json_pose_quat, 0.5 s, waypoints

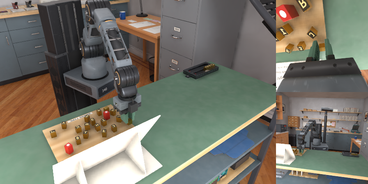R 507 -237 903, -5 2 -100, 27 96 0, 19. Base. Camera 975 -764 1442, -53 67 -51, 79 61 -2
{"arm": {"position": [0.507, -0.237, 0.903], "rotation": [0.027, -0.135, -0.990, -0.006], "gripper": 0.019}, "base": [0.000, 0.000, 0.000]}

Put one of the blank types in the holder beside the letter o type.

{"arm": {"position": [0.512, -0.141, 0.950], "rotation": [0.026, -0.014, -1.000, -0.002], "gripper": 0.000}}
